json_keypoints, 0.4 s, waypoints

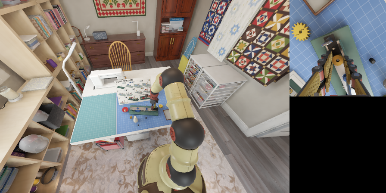R 596 -82 86, 0 0 -100, -77 63 0, 25. Camera 53 168 988, 61 -18 -77, -28 -96 0
{"arm": {"points": [596.8, -82.2, 205.7, 613.8, -96.7, 85.7, 579.0, -68.1, 85.8]}}

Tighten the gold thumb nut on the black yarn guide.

{"arm": {"points": [596.9, -81.0, 205.1, 603.8, -99.3, 85.1, 588.8, -62.6, 85.2]}}
